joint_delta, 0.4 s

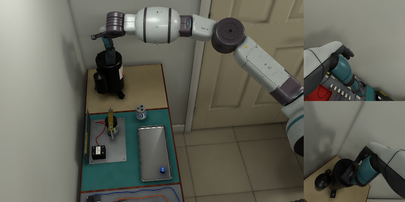R joints -22 136 45 49 87 -75 71, 919 -688 291, 1 0 -100, 34 -94 0, 24, tips 21 27 153, 23 89 155, 9 54 93. L joints 86 51 -6 124 61 -90 104, 720 281 422, 47 -77 -44, -79 -59 17, 119, tips 21 13 152, 30 -130 154, 6 -130 154. Torso joints 295. Base. Camera 717 427 1259, 0 -63 -77, -100 1 -1

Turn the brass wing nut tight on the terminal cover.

R499502498497500492504498t500500500i496495499m500500500 L500501502502501499501500 B500500500
